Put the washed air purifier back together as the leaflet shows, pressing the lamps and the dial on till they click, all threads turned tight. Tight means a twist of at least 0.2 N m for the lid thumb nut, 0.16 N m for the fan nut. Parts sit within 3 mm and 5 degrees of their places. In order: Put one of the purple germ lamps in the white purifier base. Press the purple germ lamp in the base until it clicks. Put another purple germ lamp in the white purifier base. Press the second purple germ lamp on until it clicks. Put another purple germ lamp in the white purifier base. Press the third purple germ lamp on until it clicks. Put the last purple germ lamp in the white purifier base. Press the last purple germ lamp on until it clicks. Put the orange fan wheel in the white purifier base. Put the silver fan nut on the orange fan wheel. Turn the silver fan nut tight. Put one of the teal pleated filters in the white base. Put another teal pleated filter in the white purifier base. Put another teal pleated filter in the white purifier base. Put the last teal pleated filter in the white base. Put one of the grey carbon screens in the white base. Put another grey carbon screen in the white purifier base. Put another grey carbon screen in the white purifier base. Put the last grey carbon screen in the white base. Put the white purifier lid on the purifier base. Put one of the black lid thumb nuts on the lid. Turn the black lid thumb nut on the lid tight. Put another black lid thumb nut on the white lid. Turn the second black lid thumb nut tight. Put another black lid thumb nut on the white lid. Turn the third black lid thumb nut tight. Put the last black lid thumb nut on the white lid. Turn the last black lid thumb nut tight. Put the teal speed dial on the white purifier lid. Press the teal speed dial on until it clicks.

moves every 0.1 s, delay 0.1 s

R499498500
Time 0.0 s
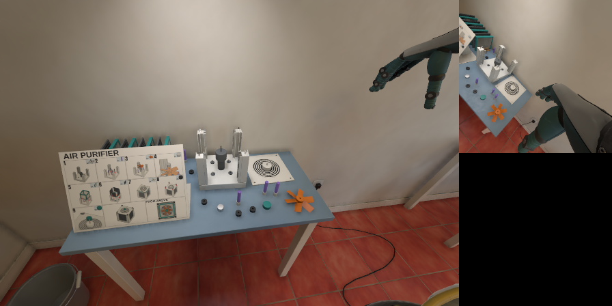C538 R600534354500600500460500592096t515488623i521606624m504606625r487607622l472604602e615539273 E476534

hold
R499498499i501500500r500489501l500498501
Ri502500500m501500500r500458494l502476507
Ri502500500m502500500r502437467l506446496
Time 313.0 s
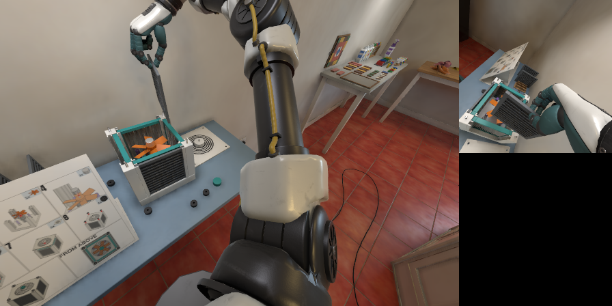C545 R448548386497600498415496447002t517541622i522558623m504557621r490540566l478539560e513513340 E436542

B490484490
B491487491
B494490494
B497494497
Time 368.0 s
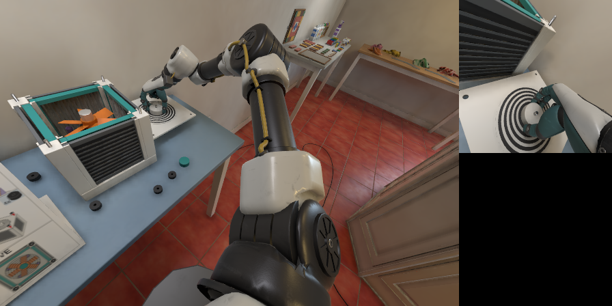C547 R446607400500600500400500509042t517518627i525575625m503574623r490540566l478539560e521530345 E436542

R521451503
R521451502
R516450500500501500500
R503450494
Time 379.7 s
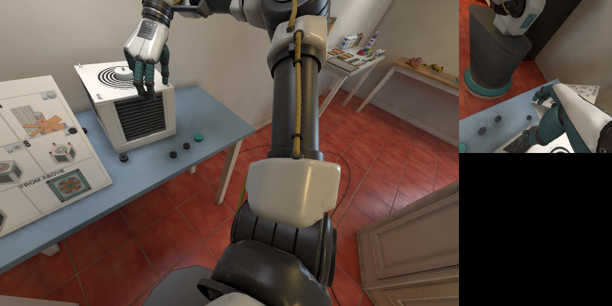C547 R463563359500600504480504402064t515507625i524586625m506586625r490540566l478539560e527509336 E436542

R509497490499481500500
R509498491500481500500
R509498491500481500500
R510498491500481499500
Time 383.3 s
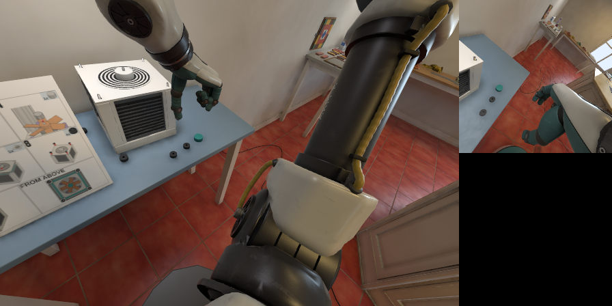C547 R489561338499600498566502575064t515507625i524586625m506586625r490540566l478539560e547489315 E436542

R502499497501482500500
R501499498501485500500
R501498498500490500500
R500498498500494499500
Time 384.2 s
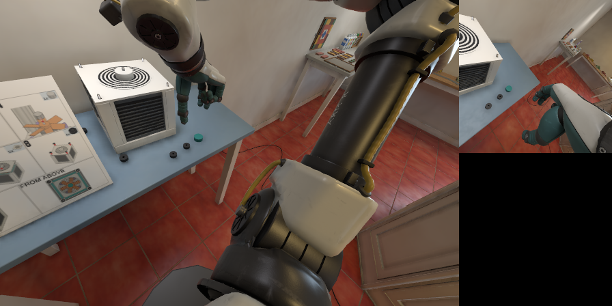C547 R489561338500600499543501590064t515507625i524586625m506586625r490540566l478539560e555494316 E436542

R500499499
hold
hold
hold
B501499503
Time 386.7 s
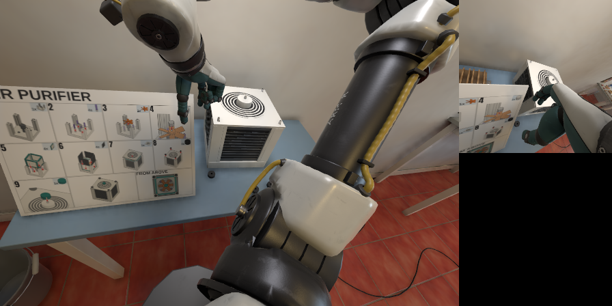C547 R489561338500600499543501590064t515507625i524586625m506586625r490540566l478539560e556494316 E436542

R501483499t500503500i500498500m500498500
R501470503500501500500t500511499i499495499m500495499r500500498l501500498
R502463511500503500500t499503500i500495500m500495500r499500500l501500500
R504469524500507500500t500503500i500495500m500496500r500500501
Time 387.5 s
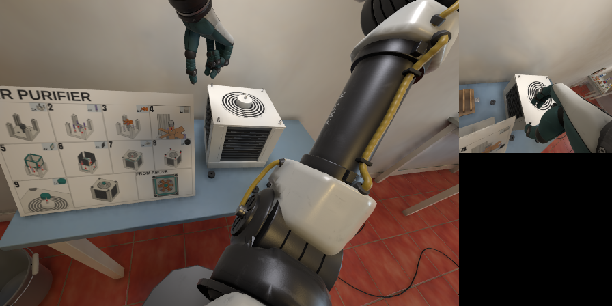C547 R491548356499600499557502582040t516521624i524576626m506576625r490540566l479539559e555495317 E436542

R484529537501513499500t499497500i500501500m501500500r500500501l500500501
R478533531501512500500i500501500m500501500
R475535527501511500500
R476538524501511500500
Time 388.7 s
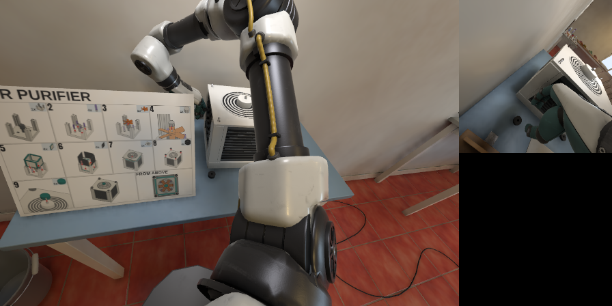C547 R480602383500600500595500531041t515519624i524575625m506575625r490540566l479539560e514512337 E436542

R501517499500507500500
R501506499
R501500498500501501500
hold
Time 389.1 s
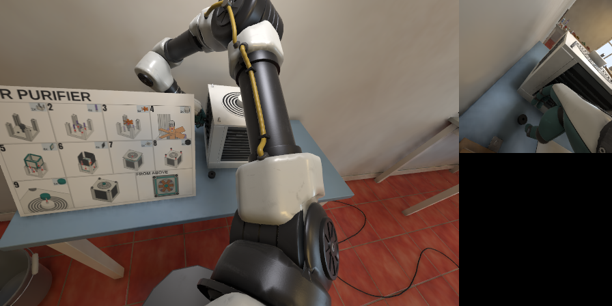C547 R481609383500600500597500522041t515519624i524575625m506575625r490540566l479539560e510517339 E436542

hold
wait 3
R501502499
R500508498
R500515498501500499500
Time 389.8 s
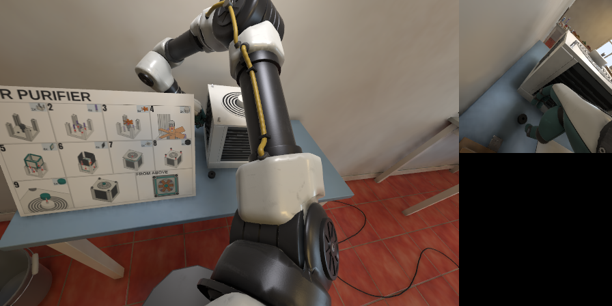C547 R481610383500600500598500522041t515519624i524575625m506575625r490540566l479539560e510517340 E436542

R500520498
R500521499
R501520499
R501515499
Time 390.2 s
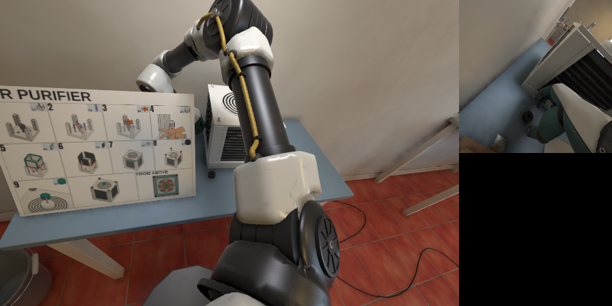C547 R481618383501600500598499522041t515519624i524575625m506575625r490540566l479539560e506521340 E436542

R501510498
hold
hold
R500498499
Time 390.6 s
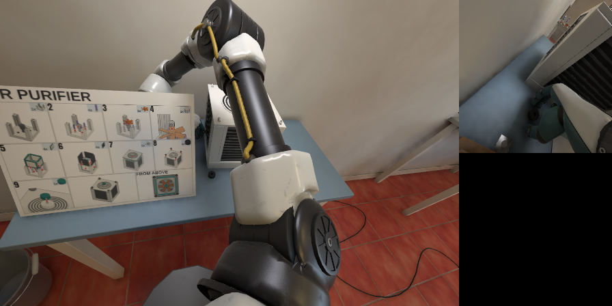C547 R481624383501600500598499522041t515519624i524575625m506575625r490540566l479539560e504524341 E436542

hold
Rt500505500i500495500m500496500
R501498499
Ri500495500m500496500
Rt500503500i500495500m500496500
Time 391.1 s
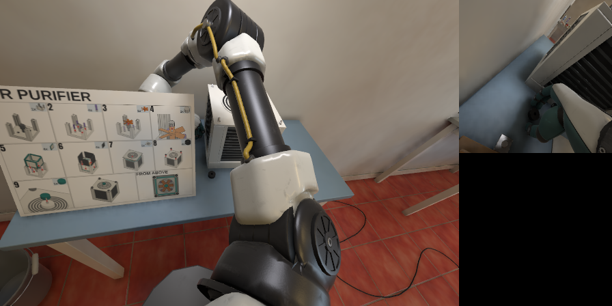C547 R481624383501600500598499522034t515522624i524571625m506572625r490540566l479539560e503524341 E436542

Rt500503500i500495500m500496500
Rt500503500i500495500m500496500
Rt500503500i500495500m500496500
Rt500503500i500495500m500496500
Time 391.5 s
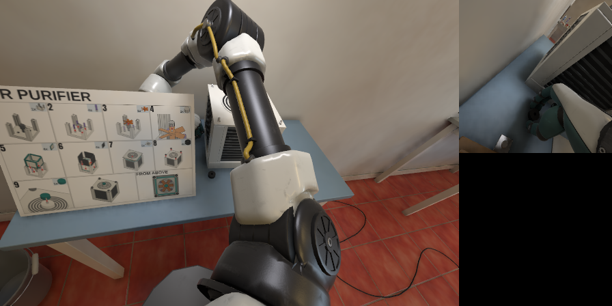C547 R481624383501600500598499522025t515526624i524565625m506568625r490540566l479539560e503524341 E436542

Rt500504500i500495500m500496500
Rt500504500i500495500m500496500
Rt500499500i500500499m500496500
Rt500504499i499498499m500499499r500500499l500500499
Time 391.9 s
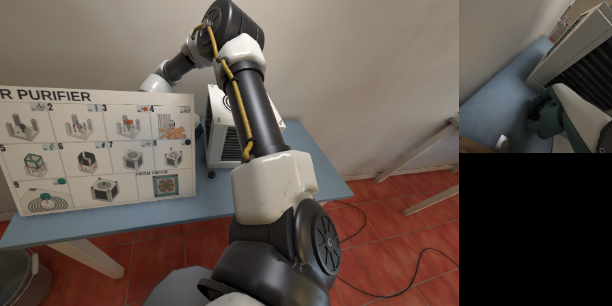C547 R481624383501600500598499522019t515528625i524561626m506563625r490540566l479539560e504524341 E436542

Rt501510497i499496498m500498498r500500497l500500498
Rt501514496i499494498m500497498l501500497
Rt501510498i499495499r500500497
Rr500500497l501501497
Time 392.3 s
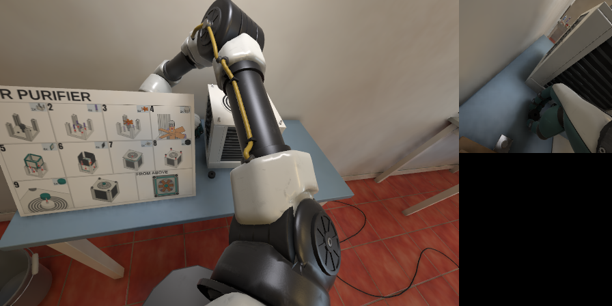C547 R481624383501600500598499522017t515529624i524560625m506563625r490540564l479539558e504524341 E436542

Rr500500497
Rt501510497i499494498r500500497l500500498
Rm500495498r500500497l500500498
Rl500500498
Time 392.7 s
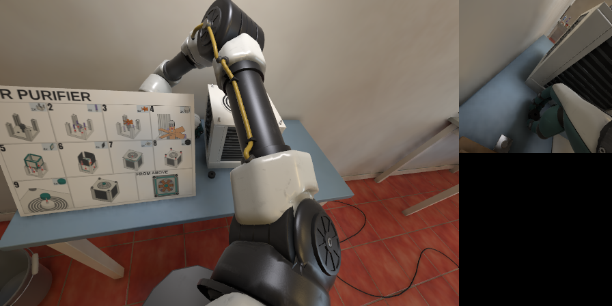C547 R481624383501600500598499522017t515529624i523560625m506563625r490540561l479540555e504524341 E436542

Rt502511497r500501497l500501498
Rl500501498
R500497499
R500492499r500501499l500501499
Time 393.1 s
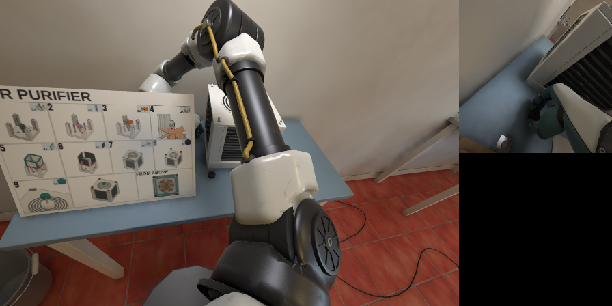C547 R481624383501600500598499522017t515529624i523560625m506563625r490541557l478541552e504524341 E436542

R500485498500499500500t502512497l500501499
R499474496500496500500i499494498r499501499
R497464495500492500500r499501499
R494458492500488500500t501512497i499493498m499494498r500502499
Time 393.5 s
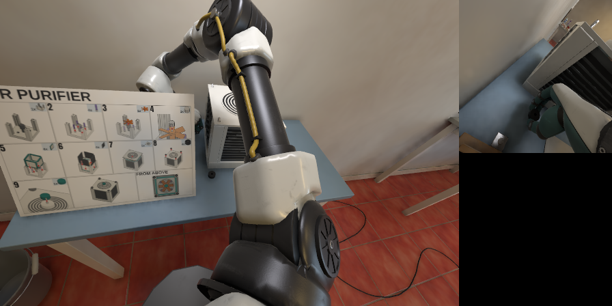C547 R480616382501600500597499526017t515529624i524560625m506563625r490542556l478542551e506520340 E436542

R492457490500484500500t501513497
R495455488500483500500r500501500
R500455489500483500500
R505461490500484500500
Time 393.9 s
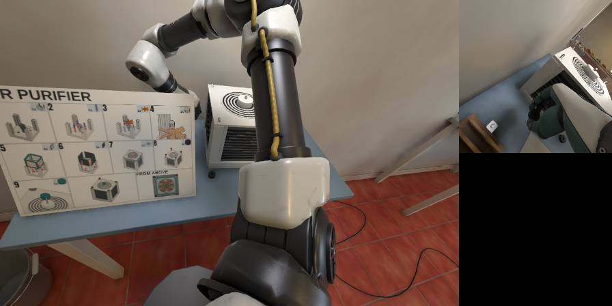C547 R478598379500600500588500548017t515530624i524560625m506563625r490543556l478542551e514509336 E436542

R508469491500486500500
R506482494500490500500
R503493496500494500500
R500498498
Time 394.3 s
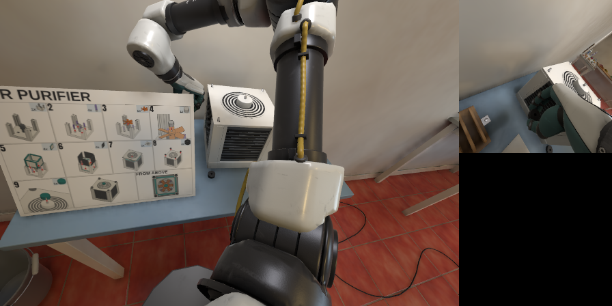C547 R480587376500600500578500563017t515530624i524560625m506563625r490543556l478542551e526504334 E436542

hold
hold
hold
R501497499
R501494499e500497500
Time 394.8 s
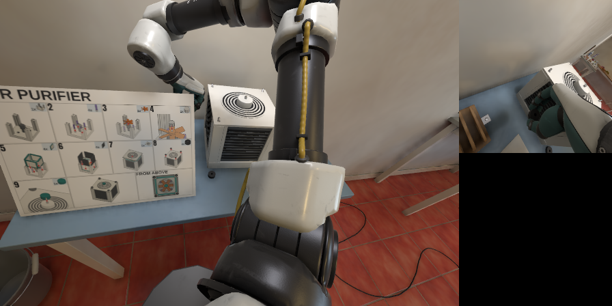C547 R480587376500600500577500564017t515530624i524560625m506563625r490543556l478542551e527504333 E436542

R501488498e500491499
R501481498e499483498
R501477498e498478497
R501472499e498475496
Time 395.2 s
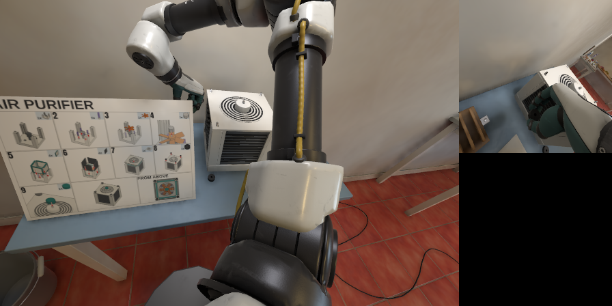C546 R477587377500600500577500564017t515530624i524560625m506563625r490543556l478542551e525505334 E436542

R501473498501500500500e499476496
R500477499e498478497
R500478499e498479498
R500480499e498480499
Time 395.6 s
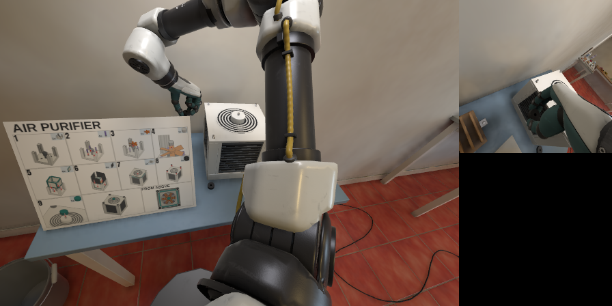C545 R472587379500600501576500564017t515530624i524560625m506563625r490543556l478542551e518504334 E436542

R500479498e498480499
R500480498e498481499
R500479499e499482499
R500480499e499483499
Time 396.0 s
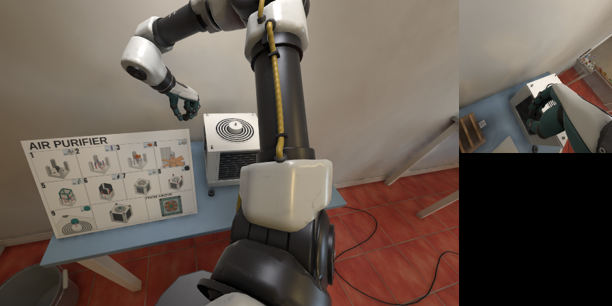C545 R468588381500600501576500565017t515530624i524560625m506563625r490543556l478542551e513504335 E436542

R500482499e499483500
R501481499e499482500
R501479499e499481499
R500478498500500500500e499481499
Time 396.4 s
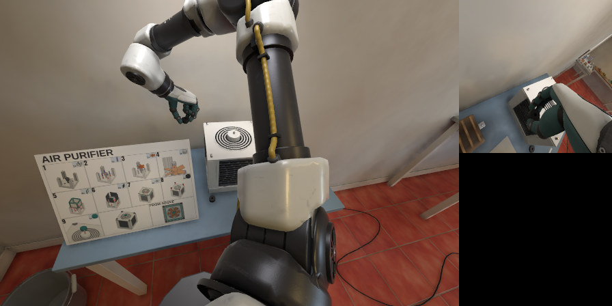C544 R464588383499600501576500565017t515530624i524560625m506563625r490543556l478542551e509505335 E436542

R500480498e498482500
R500480498e498482500
R500481499e498482500
R500486499e497484501
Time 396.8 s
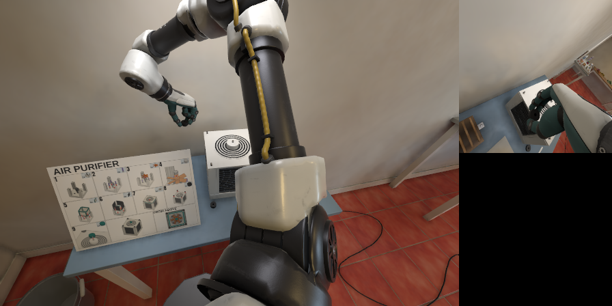C543 R461589384500600501576500565017t515530624i524560625m506563625r490543556l478542551e505505335 E436542

R500493499e497491502
hold
hold
R500497498500500500500t500513496m501495498
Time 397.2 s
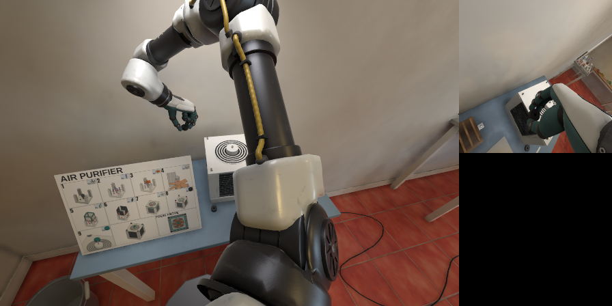C543 R460593385500600501576500565017t515530624i524560625m506563625r490543556l478542551e502505336 E436542

R501496498
hold
B501502496
B504509484
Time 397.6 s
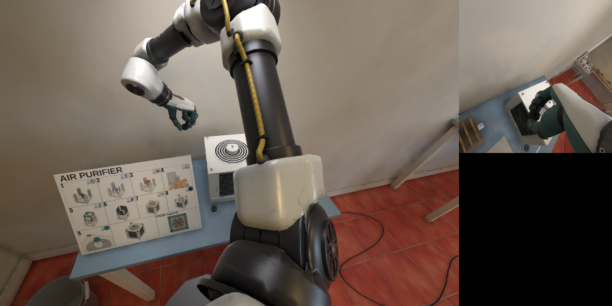C543 R460592385500600501576500565017t514530624i524560625m507564625r490543556l478542551e503505336 E436542

B508518467
B511526452
B514531441
Rt503513496m499494498 B517534435
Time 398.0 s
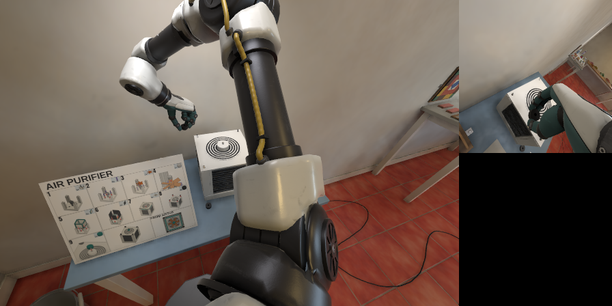C543 R459592384500600501576500565017t514530624i524560625m507564625r490543556l478542551e500505336 E436542

B517535435
B515533439
B513527448
B510520460
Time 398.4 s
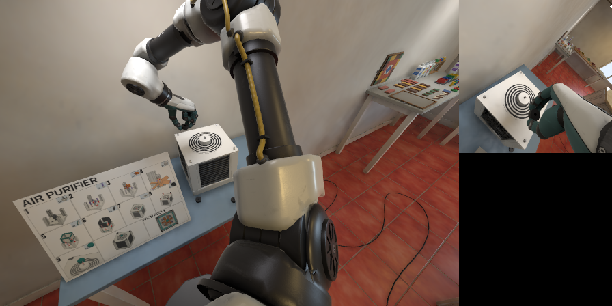C543 R460592385500600501576500565017t515530624i524560625m506563625r490543556l478542551e502505338 E436542

B506512476
hold
hold
hold
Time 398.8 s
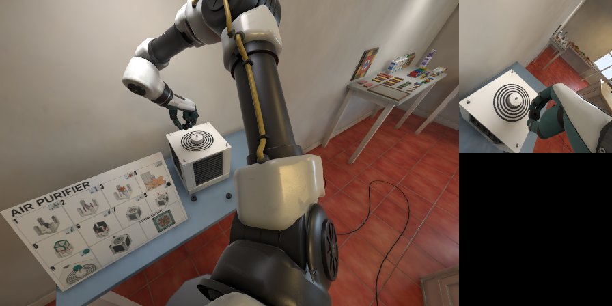C543 R461592386500600501576500565017t515530624i524560625m506563625r490543556l478542551e504506337 E436542

hold
hold
hold
hold
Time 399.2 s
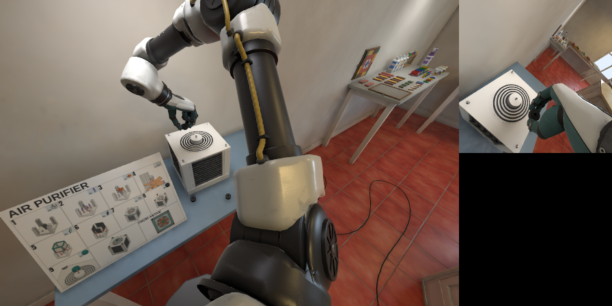C543 R460592385500600501576500565017t515530624i524560625m506563625r490543556l478542551e503505336 E436542

hold
hold
R501499498500498500500
R500500496500495500500
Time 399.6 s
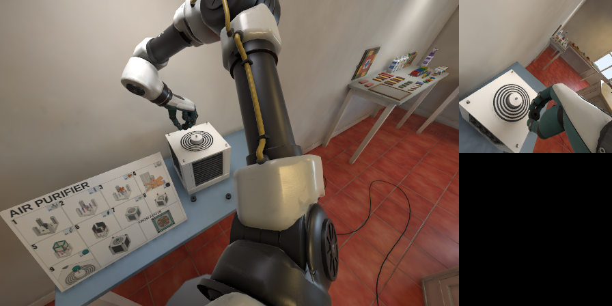C543 R460592385500600501576500565017t515530624i524560625m506563625r490543556l478542551e503505336 E436542

R499503493500490500500
R499506491500486500500
R499509489500483500500
R498511488500482500500
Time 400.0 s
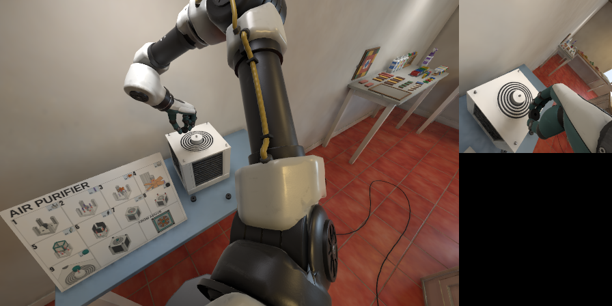C543 R460595382500600500564500577017t515530624i524560625m506563625r490543556l478542551e505505336 E436542

R497514486500482500500
R497515485500481500500
R497514485500481500500
R498513485500482501500
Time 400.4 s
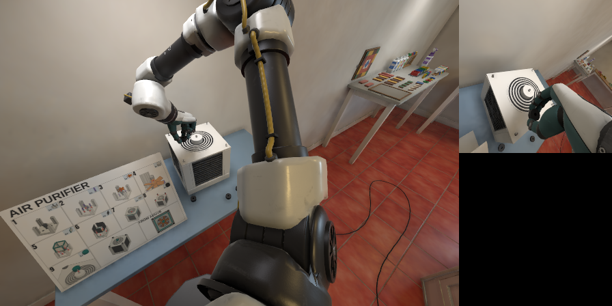C543 R458602377500600500540500592017t515530624i524560625m506563625r490543556l478542551e509505337 E436542

R499511486500482500500
R500510488500482500500
R500511490500483500500
R501512491500485500500
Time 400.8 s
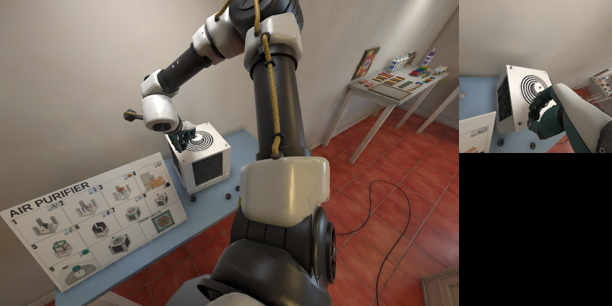C543 R458607372500600500514500599017t515530624i524560625m506563625r490543556l478542551e513507339 E436542

R500511494500489500500
R500508497500493500500
R500504498
R500500498500499500500
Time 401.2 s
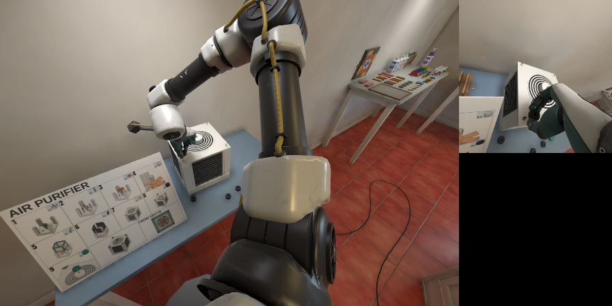C543 R458612370500600500499500600017t515530624i524560625m506563625r490543556l478542551e517511341 E436542

hold
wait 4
R499499499
R498501498
R497502498
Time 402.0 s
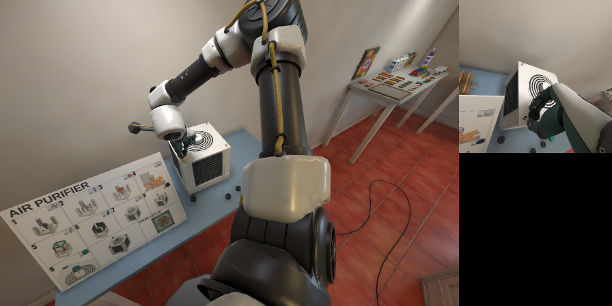C543 R458613370500600500499500600017t515530624i524560625m506563625r490543556l478542551e517511341 E436542

R497503498
R498504498
R500504498
R500504499
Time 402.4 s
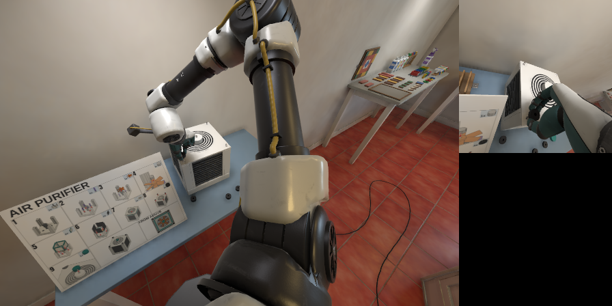C543 R457615370500600500499500600017t515530624i524560625m506563625r490543556l478542551e513510341 E436542

R500504499
R500504499
R500504498
R500504498
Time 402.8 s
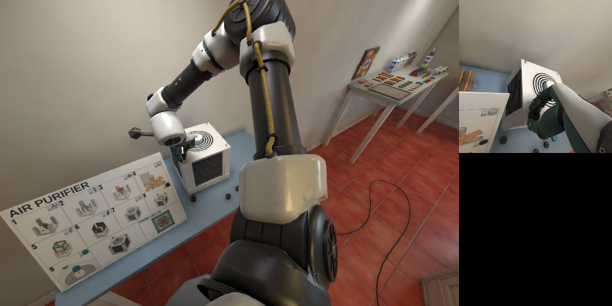C543 R457617370500600500499500600017t515530624i524560625m506563625r490543556l478542551e511511341 E436542

R500504499
R500504499
R500503499
R500498499
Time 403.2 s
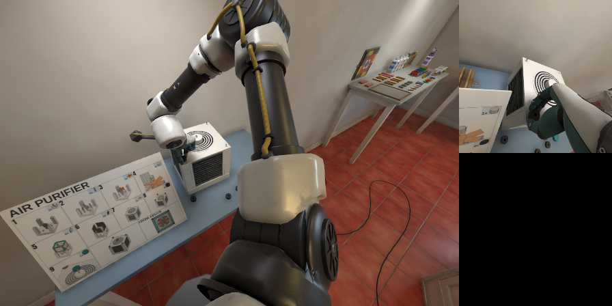C543 R457619370500600500499500600017t515529624i524559625m506563625r490543556l478542551e509511341 E436542

hold
hold
hold
hold
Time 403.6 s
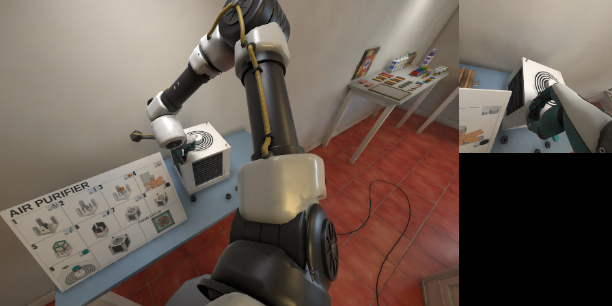C543 R457619370500600500499500600017t515529624i524559625m506563625r490543556l478542551e509511341 E436542

hold
R500499499500518500500
R500499499500536500500
R499499498501543499500
R500499498500544500500
